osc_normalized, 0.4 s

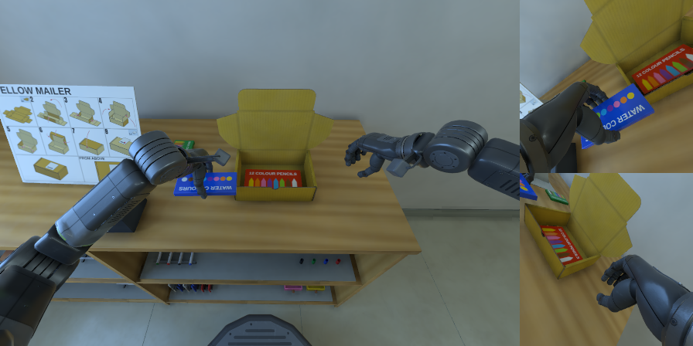R 485 -258 137, 15 9 -98, 86 49 17, 26, tips 15 26 124, 21 67 125, 4 68 126, -12 68 121, -28 70 109. L 457 143 112, 0 -7 -100, -100 -1 0, 64, tips 15 -6 125, 21 -85 126, 4 -85 125, -12 -85 121, -28 -82 110. Base. Head 0 47. Camera 88 -1 571, 66 0 -75, 0 -100 0

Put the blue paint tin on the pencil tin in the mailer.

[0.001, -0.002, -0.001, 0.000, 0.000, 0.000, 0.46, 0.000, 0.000, 0.000, 0.000, 0.000, 0.000, 0.000, 0.000, 0.000, 0.000, 0.000, 0.000, 0.000, 0.000, 0.000, 0.231, -0.514, -0.005, 0.004, -0.005, -0.014, -0.02, -0.003, 0.036, 0.016, 0.001, -0.022, 0.006, 0.002, -0.012, 0.003, 0.000, 0.000, 0.000, 0.000, 0.000, 0.000, 0.000, 0.000, 0.000, 0.000, 0.000]
